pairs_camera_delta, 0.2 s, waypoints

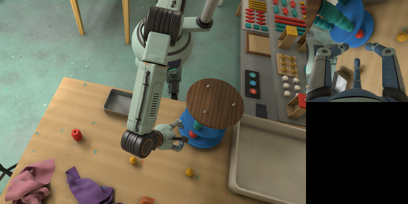R 93 123 877, 55 1 83, -41 87 26, 45, tips 0 -31 147, 27 15 146, -27 16 146. Base. Camera 962, 6 -52 -85

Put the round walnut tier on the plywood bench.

position x=-12 y=-32 z=+0 rotation rx=+7.5 ry=+13.5 rz=+5.8 grip=+1 index index_x=+0 index_y=+0 index_z=+0 middle middle_x=+0 middle_y=+0 middle_z=+0 | base forward=-1 left=+0 turn_left=+0.0
